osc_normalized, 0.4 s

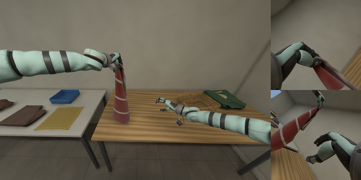R 579 -167 311, 50 57 -65, 42 49 76, 50, tips 13 8 105, 17 70 106, 3 71 105. L 631 85 582, 63 -23 -75, -70 26 -67, 0, tips 12 -32 104, 18 -39 105, 4 -40 106. Base. Head 0 30. Camera 95 -1 734, 86 0 -52, 0 -100 0

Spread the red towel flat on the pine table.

[0.000, 0.000, 0.000, 0.000, 0.000, 0.000, -0.24, 0.000, 0.000, 0.000, 0.000, 0.000, 0.000, 0.000, 0.000, 0.000, 0.000, 0.000, 0.000, 0.000, 0.000, 0.000, 1.00, 0.000, 0.000, 0.000, 0.000, 0.000, 0.000, 0.000, 0.000, 0.000, 0.000, 0.000, 0.000, 0.000, 0.000]
